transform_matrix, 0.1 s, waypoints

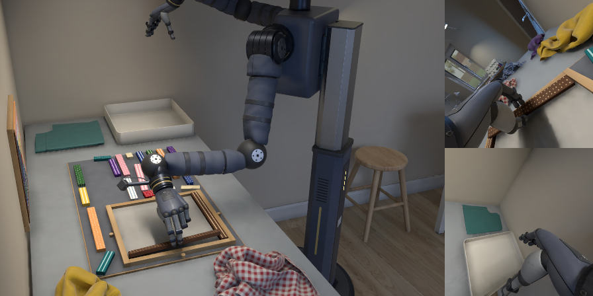R 622 4 430, 0 0 -100, 100 0 0, 96, tips 15 -12 123, 21 106 124, 4 106 125, -13 107 122, -28 104 102. L 115 688 42, -34 12 -93, 71 -61 -34, 21, tips 15 -28 124, 24 -64 126, 6 -65 126, -10 -41 62, -21 -39 56. Base. Camera -516 1609 804, 43 -81 -40, -88 -47 1
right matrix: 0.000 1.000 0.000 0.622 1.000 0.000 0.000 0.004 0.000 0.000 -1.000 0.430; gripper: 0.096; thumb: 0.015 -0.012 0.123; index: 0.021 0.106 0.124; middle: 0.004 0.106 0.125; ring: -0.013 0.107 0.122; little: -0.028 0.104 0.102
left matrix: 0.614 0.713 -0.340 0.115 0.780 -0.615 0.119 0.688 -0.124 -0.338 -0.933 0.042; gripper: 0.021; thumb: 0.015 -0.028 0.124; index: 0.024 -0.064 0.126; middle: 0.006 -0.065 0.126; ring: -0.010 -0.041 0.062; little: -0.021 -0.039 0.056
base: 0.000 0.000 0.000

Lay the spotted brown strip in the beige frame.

right matrix: 0.000 1.000 0.000 0.623 1.000 0.000 0.000 0.004 0.000 0.000 -1.000 0.430
left matrix: 0.624 0.716 -0.313 0.118 0.778 -0.608 0.159 0.692 -0.077 -0.343 -0.936 0.038; gripper: 0.005; thumb: 0.015 -0.032 0.125; index: 0.024 -0.062 0.125; middle: 0.006 -0.064 0.125; ring: -0.010 -0.040 0.063
base: 0.000 0.000 -0.001
